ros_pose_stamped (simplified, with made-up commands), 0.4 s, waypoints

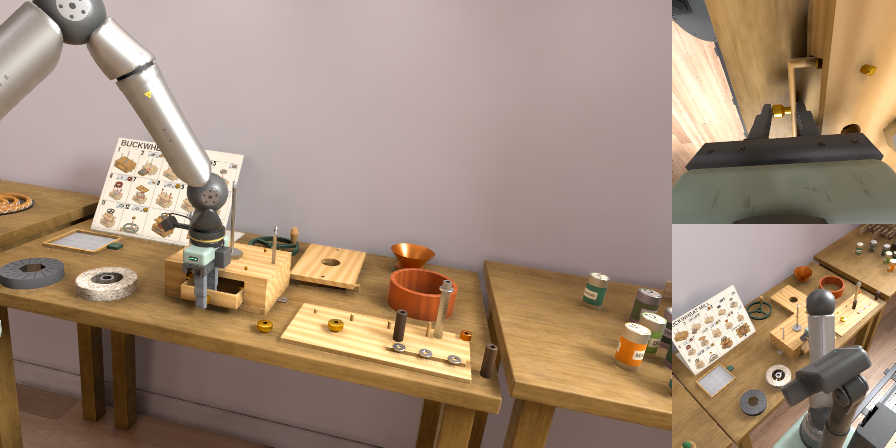R 355 -345 37, 1 -1 -100, 100 -1 1, 35. Base. Camera -476 -740 499, 94 16 -30, 20 -97 10
pose: {position: {x: 0.3554, y: -0.3450, z: 0.0374}, orientation: {x: 0.709, y: 0.705, z: 0.000, w: 0.006}}
gripper: {position: 0.0352}
base: {forward: 0.0000, left: 0.0000, turn_left: 0.000}

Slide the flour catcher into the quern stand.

pose: {position: {x: 0.3522, y: -0.3447, z: 0.0665}, orientation: {x: 0.709, y: 0.705, z: 0.000, w: 0.006}}
